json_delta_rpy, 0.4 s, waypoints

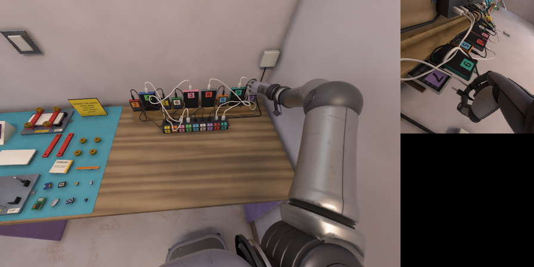R 666 -423 1011, 86 -33 -39, 39 92 8, 0, tips 15 30 90, 16 46 92, 6 38 53, -8 37 46. Base. Head -15 53. Camera 123 -21 1484, 58 -15 -80, -26 -97 0

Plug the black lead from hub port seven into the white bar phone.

{"arm": {"position": {"x": 1.1, "y": -0.1, "z": -4.5}, "thumb": {"thumb_x": 1.3, "thumb_y": 12.0, "thumb_z": -6.0}, "index": {"index_x": 2.9, "index_y": -12.0, "index_z": -8.1}, "middle": {"middle_x": 0.0, "middle_y": 0.0, "middle_z": 0.1}, "ring": {"ring_x": 0.0, "ring_y": 0.0, "ring_z": -0.1}}}
